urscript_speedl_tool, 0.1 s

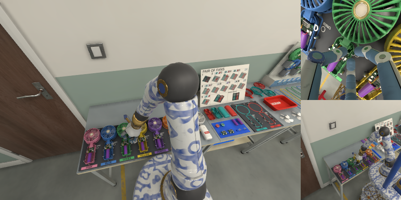R -132 688 320, -37 93 -8, 90 38 20, 17, tips 0 -16 147, 14 8 147, -14 8 147. Base. Camera 730, 0 73 69, 100 0 0

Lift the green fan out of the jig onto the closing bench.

speedl(in_tool([0.005, -0.004, -0.024, 0.00, 0.00, 0.00]), a=5)
rq_move(224)
set_thumb([0.000, 0.000, 0.000])
set_index([0.000, 0.000, 0.000])
set_middle([0.000, 0.000, 0.000])
set_base([0.000, 0.000, 0.00])
